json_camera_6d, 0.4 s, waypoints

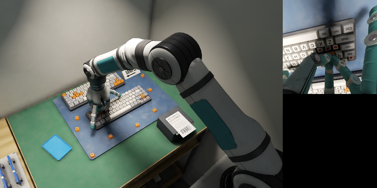R -187 64 1044, -5 65 76, -87 -40 28, 0, tips 0 -7 146, 105 -34 136, 7 3 147, -5 4 147, -103 -34 137. Base. Camera 895, 5 -65 -75
{"arm": {"position": [-0.187, 0.064, 1.044], "rotation": [-0.490, 0.646, -0.586, -0.870, -0.403, 0.284], "gripper": 0.000, "thumb": [0.000, -0.007, 0.146], "index": [0.105, -0.034, 0.136], "middle": [0.007, 0.003, 0.147], "ring": [-0.005, 0.004, 0.147], "little": [-0.103, -0.034, 0.137]}, "base": [0.000, 0.000, 0.000]}

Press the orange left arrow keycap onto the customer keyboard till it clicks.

{"arm": {"position": [-0.189, 0.026, 1.042], "rotation": [-0.633, 0.630, -0.451, -0.754, -0.369, 0.543], "gripper": 0.070, "thumb": [0.000, -0.044, 0.147], "index": [0.112, -0.036, 0.130], "middle": [0.026, 0.035, 0.148], "ring": [-0.025, 0.035, 0.147], "little": [-0.113, -0.037, 0.129]}, "base": [0.000, 0.000, 0.000]}
